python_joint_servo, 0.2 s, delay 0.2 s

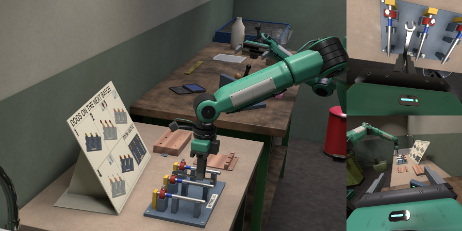R joints 48 23 -32 93 -62 71 -59, 591 -11 296, -19 98 -7, 98 19 7, 110. L joints 18 110 -56 72 -58 64 -22, 299 859 119, 0 1 -100, 28 -96 -1, 10. Torso joints 655. Base. Camera -426 2154 812, 51 -79 -33, -83 -56 6
right.servo_j([0.838, 0.395, -0.550, 1.621, -1.080, 1.238, -1.021])
right.gripper.move(0.110)
left.servo_j([0.318, 1.914, -0.980, 1.253, -1.013, 1.108, -0.385])
left.gripper.move(0.010)
torso.move(0.655)
base.move(0.000, 0.000, 0.000)

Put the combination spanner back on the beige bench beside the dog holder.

left.servo_j([0.265, 1.899, -0.934, 1.199, -0.993, 1.128, -0.128])
left.gripper.move(0.000)
